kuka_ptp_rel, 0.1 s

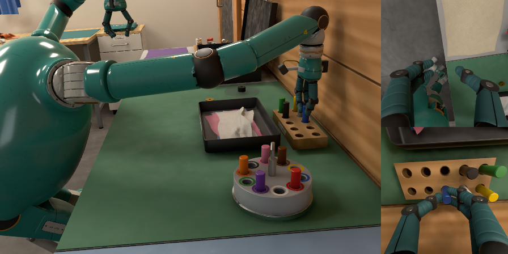R joints 107 78 -48 43 78 -107 -67, 598 -551 70, 0 1 -100, 55 84 1, 7, tips 0 -11 145, 12 12 146, -12 14 146. L joints 145 85 -70 108 -58 113 17, 426 245 232, 1 0 -100, 71 -71 0, 42, tips 0 30 146, 12 -29 147, -12 -29 146. Torso joints 296. Base. Camera -164 -1115 433, 51 76 -40, 81 -58 -7

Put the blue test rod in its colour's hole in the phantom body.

R: PTP_REL {A1 0.49, A2 -0.07, A3 -0.05, A4 -0.28, A5 -0.24, A6 -0.32, A7 -0.14}
R: GRIP(0.0)
L: GRIP(42.0)
